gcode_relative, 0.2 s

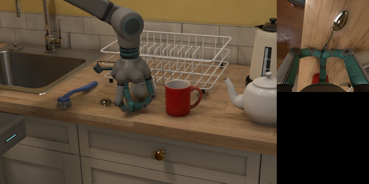R 469 352 914, 1 3 -100, 23 97 3, 4, tips 0 -15 162, 7 5 160, -10 6 160. Camera 1008 -841 1505, -37 85 -38, 92 39 -3

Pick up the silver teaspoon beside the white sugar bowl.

G91 G1 X3.0 Y3.5 Z25.4 A-0.5 B-0.9 C0.5 S0.0
